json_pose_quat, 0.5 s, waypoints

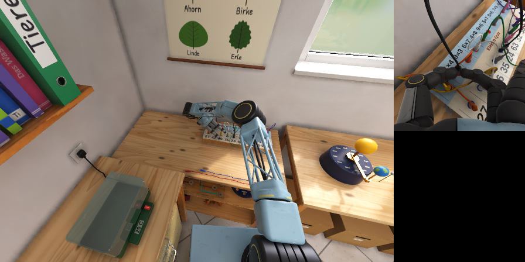R 927 110 78, 26 -68 -68, -92 -38 4, 4, tips 0 -16 159, 30 127 155, 0 12 161, -30 126 155. Base. Camera 21 208 931, 70 4 -72, 5 -100 0
{"arm": {"position": [0.927, 0.110, 0.078], "rotation": [0.234, 0.767, -0.504, 0.321], "gripper": 0.004, "thumb": [0.000, -0.016, 0.159], "index": [0.030, 0.127, 0.155], "middle": [0.000, 0.012, 0.161], "ring": [-0.030, 0.126, 0.155]}, "base": [0.000, 0.000, 0.000]}

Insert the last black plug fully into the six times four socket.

{"arm": {"position": [0.926, 0.109, 0.071], "rotation": [0.235, 0.767, -0.504, 0.320], "gripper": 0.000, "thumb": [0.000, 0.000, 0.149], "middle": [0.000, -0.013, 0.144]}}
